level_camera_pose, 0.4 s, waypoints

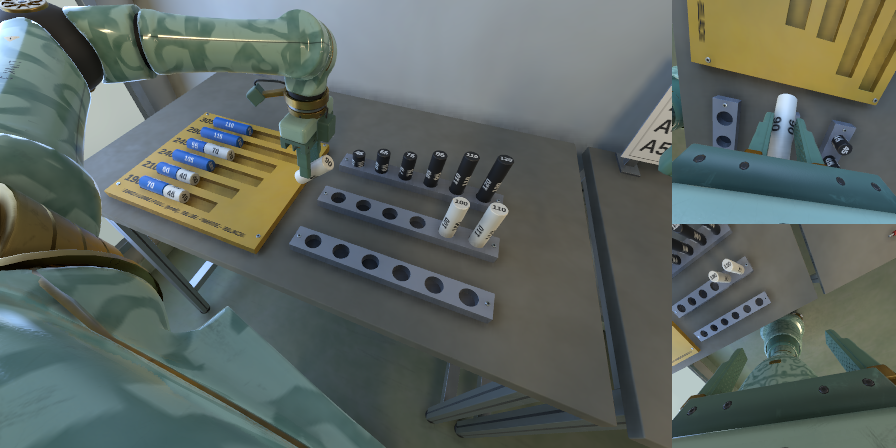R 272 116 112, 0 100 0, 79 0 -61, 110. L -51 368 433, -4 100 2, 39 0 92, 29. Base. Head 38 52. Camera 471, 0 79 62, 100 0 0
R568529278500600500579500439110 L487592358496600502539500592029 B500500500 E500500

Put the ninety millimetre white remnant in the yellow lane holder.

L460596368456588519539500592000
